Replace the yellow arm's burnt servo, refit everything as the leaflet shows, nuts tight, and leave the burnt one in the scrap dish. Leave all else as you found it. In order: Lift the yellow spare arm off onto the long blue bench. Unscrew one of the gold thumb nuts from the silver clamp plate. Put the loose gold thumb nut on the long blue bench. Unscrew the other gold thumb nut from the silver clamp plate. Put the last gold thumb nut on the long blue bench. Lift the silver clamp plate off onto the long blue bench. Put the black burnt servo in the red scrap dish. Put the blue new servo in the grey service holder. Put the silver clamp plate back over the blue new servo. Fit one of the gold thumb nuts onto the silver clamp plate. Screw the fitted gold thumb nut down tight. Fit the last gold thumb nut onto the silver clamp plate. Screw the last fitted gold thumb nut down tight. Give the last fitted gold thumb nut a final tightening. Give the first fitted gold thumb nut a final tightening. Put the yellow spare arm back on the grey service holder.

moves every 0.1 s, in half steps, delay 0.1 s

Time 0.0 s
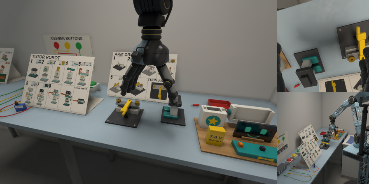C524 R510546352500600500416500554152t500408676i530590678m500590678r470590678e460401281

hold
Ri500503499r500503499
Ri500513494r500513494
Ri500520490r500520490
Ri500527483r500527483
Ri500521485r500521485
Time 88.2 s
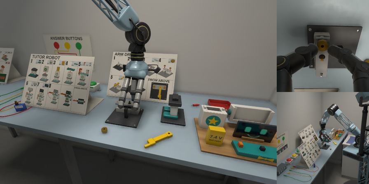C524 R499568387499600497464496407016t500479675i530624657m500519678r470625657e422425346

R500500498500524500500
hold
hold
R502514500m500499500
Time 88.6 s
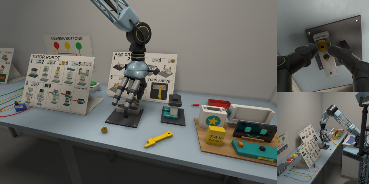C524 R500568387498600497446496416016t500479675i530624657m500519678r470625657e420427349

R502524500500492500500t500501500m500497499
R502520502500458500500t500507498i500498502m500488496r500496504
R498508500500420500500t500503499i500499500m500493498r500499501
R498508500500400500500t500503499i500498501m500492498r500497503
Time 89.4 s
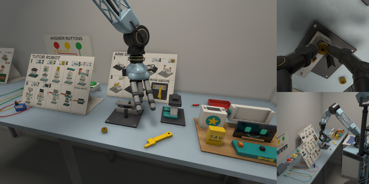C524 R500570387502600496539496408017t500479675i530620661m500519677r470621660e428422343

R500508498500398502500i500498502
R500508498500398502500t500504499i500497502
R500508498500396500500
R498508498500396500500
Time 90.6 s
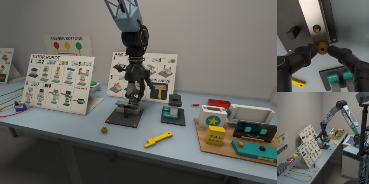C524 R500570387502600503545496589017t500479675i530617663m500518677r470620661e455415321

R502508500500396500500
R502508500500396500500
R502508500500398502500
R502506500500398500500
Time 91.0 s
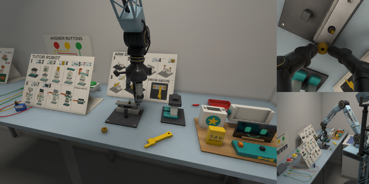C524 R499570387500600504471496596017t500479675i530617663m500518677r470620661e465417314

R502508500500398500500
R502508500500396500500
R502506500498396500500
R502508500500398500500
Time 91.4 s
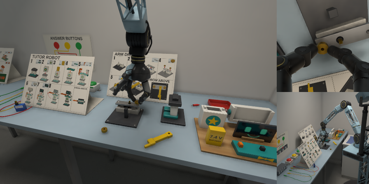C524 R500570387497600502413497550017t500479675i530617663m500519677r470620661e475420307

R502508500500398500500
R502506500500398500500e550534474
R502506500498398500500
R502508500500398500500
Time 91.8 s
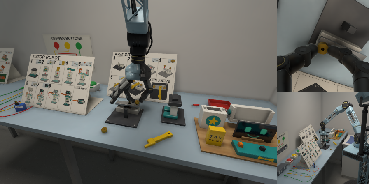C524 R500570387497600499403497477017t500479675i530617663m500519677r470620661e484426302

R502506500500398500500
R500506500500404500500
R500508500500438500500
R502506500500476500500
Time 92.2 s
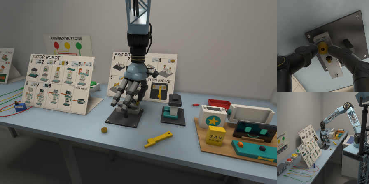C524 R499570387498600498436497423017t500479675i530617663m500519677r470620661e492432297

hold
hold
R500492500t500503499m500494499
R500482500500506500500t500501500m500498500
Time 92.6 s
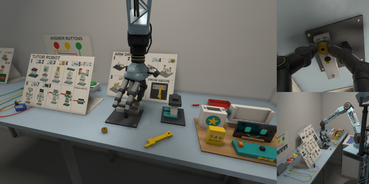C524 R500570387498600497444497417017t500479675i530617663m500519677r470620661e493432297

R500484498500540500500m500501500
R502492498500576500500t500498501i500502498r500501499
R500498500500594500500i500505496r500503498
R500498500500598500500t500498501i500506496r500504497
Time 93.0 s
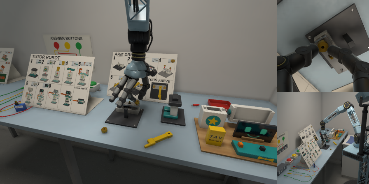C524 R500567387497600498423497436015t500480675i530617663m500519677r470620661e489429297

R500500500500598500500i500505496
R500500500500598500500r500502498
R500500500500600500500t500499500i500501499m500501500r500501499
R500498500500600500500i500501499r500502498
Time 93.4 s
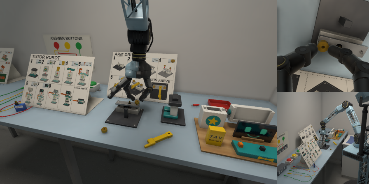C524 R500568387497600501401497514018t500478676i530624658m500519678r470622659e481423302

R498498500500600500500r500503497
R500500500500602500500
R500500500500602500500r500504497
R498500498500600500500
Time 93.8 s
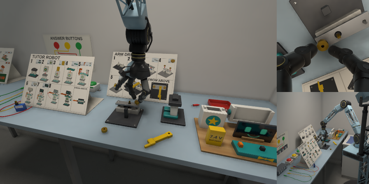C524 R500567387498600503438496579019t500478676i530624657m500520678r470622659e472418308

R498500498500600500500r500502498
R498498500500600500500e460490527
R500498502500600500500
R500500500500600500500
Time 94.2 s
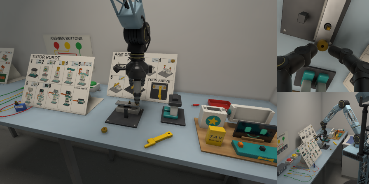C524 R500567387500600504509496600019t500478676i530624657m500520678r470625657e462415313

R498500500500598500500
R498500500500596500500
R500500500500598500500
R500500502498600500500
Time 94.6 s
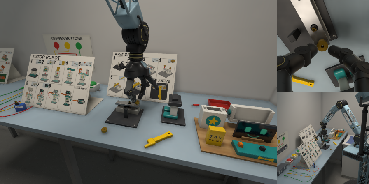C524 R500567387502600503573496568019t500478676i530624657m500520678r470625657e453414320

R498500502498600500500
R498500502500600498500
R500500500500600498500
R500500500500600500500
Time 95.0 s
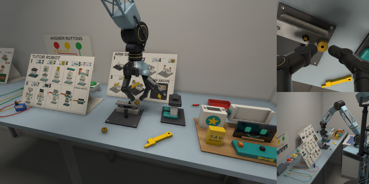C524 R500567387504600500600496499019t500478676i530624657m500520678r470625657e443415327

R500502500500600500500
R500502500498600500500
R500500500498602500500
R500500500500602500500
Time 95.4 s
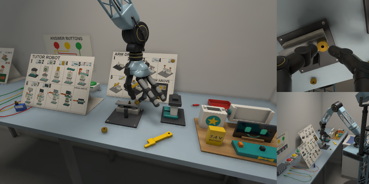C524 R500567387502600498572497431019t500478676i530624657m500520678r470625657e435417335

R500500500500600500500
R500500500500600500500
R500502502498600500500
R500500500498600500500
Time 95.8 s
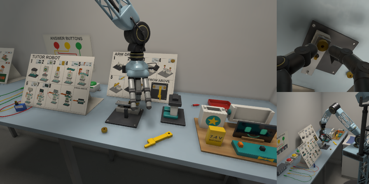C524 R500567387500600497504497400019t500478676i530624657m500520678r470625657e427421342

R502500500500598500500
R500500498500570500500
R500500498500530500500
hold
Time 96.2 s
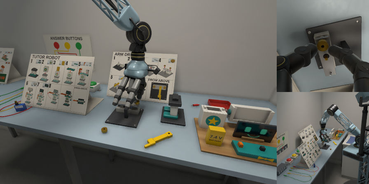C524 R500567387498600497449497414019t500478676i530624657m500520678r470625657e421425347

hold
R502504500t500502500m500499500
R502508500t500502499m500497499
R502516500t500511496i500496504m500484494r500495504
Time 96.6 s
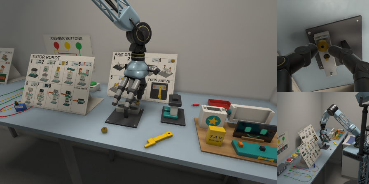C524 R500568387498600497447497415018t500479676i530624657m500520678r470625657e421426347

R500520500500494500500t500502500i500501500m500499500r500499500
R500514500500458500500t500502500i500499501m500497500r500499501
R500514500500420500500i500499501r500499501
R500514500500402500500i500498502r500497503
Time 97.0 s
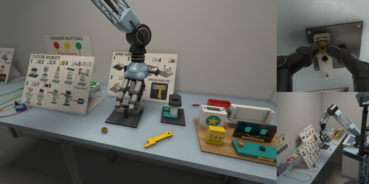C524 R500569387499600497466496406011t500481675i530622659m500516675r470623658e423426347

R500514500500398500500t500502499i500499501r500495504
R500514500500396500500i500499501
R500514500500396500500
R500514500502398500500i500499501r500498502
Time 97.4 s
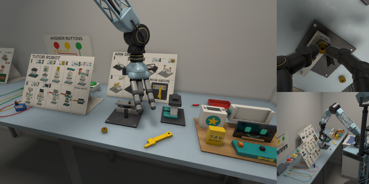C524 R500569387501600496539496408011t500481675i530621660m500515675r470618662e429422342

R500514500502398500500
R500514500500396500500
R500514500500396500500
R500514498500398502500
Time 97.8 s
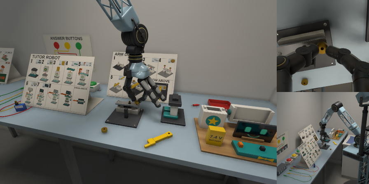C524 R500569387504600498592496460011t500481675i530620661m500515675r470617664e437418335

R500514498500398502500e555494463
R500514498500398502500r500501499
R500514498500398502500
R500514498500396502500
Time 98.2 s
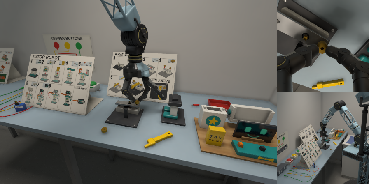C524 R500569387504600501594496534011t500481675i530620661m500515675r470617664e446415327

R500514498500396502500
R500514498500398500500
R500514498500398500500
R500514498498398502500
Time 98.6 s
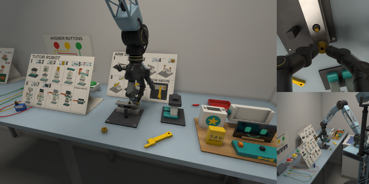C524 R500569387503600503545496589011t500481675i530620661m500515675r470618663e456415319

R502514498498398502500
R502512498500398502500
R502512498500396502500
R502512498498396500500
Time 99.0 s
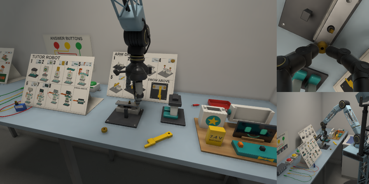C524 R500569387499600504472496596011t500481675i530620661m500515675r470618663e466417312

R502514498498398500500
R502514498500398500500
R502512498500398502500
R502512498498398500500
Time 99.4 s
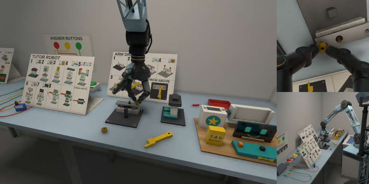C524 R499569387498600502419497558011t500481675i530620661m500515675r470618663e476421306

R502512500498398500500r500499501e552534477
R502512500500398500500
R504512499500400500500
R502512498500402500500
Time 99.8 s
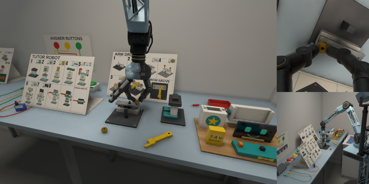C524 R499569387496600499403496477011t500481674i530620661m500516675r470617663e486426300

R502512500500402500500
R502512500500404500500
R502512500500434498500
R502512498500472498500
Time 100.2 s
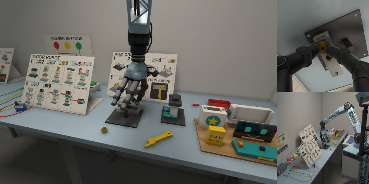C524 R499569387497600497440496420011t500481674i530620661m500516675r470617664e493432296

hold
hold
R502496498r500501499
R502482498500504500500t500500501i500501499m500500501r500502498
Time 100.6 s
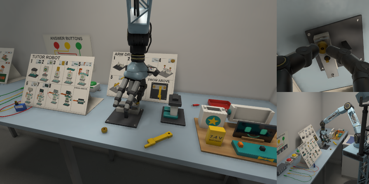C524 R499569387498600497444497417011t500481674i530620661m500515675r470617664e494433296

R502482500500524500500t500494501i500502498m500507501r500505496
R500490500500548500500t500489501i500504496m500513502r500507494
R500498502500558500500t500489501m500512502
R500502500500554500500r500503497
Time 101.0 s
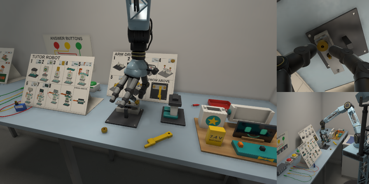C524 R500566387497600498426496432025t500475675i530620661m500523677r470622659e491430295

R498514500502534498500
R498526500503512494500m500501500
R500524500
R500514500
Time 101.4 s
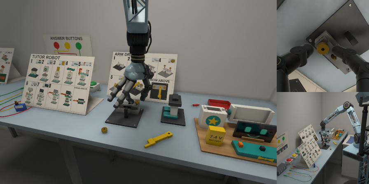C524 R500570387499600499414499449034t500470676i530620661m500528678r470624657e488428298

hold
hold
hold
R498500502t500502500m500498500
Rt500505500m500495500
